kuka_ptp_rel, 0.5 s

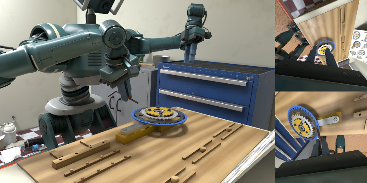R joints 78 52 -64 113 -70 90 67, 383 -139 138, -15 43 -89, -11 -90 -41, 7. L joints 101 60 -71 114 112 -93 -64, 402 199 233, 13 -33 -93, 82 -50 29, 30. Torso joints 319. Base. Camera 875 -647 321, -64 73 -23, 75 67 4

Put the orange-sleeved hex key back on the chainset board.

R: PTP_REL {A1 -5.41, A2 15.09, A3 2.56, A4 8.13, A5 -8.59, A6 6.21, A7 -58.79}
R: GRIP(0.0)
L: PTP_REL {A1 8.04, A2 2.34, A3 -9.56, A4 -9.50, A5 -5.04, A6 -17.08, A7 13.47}
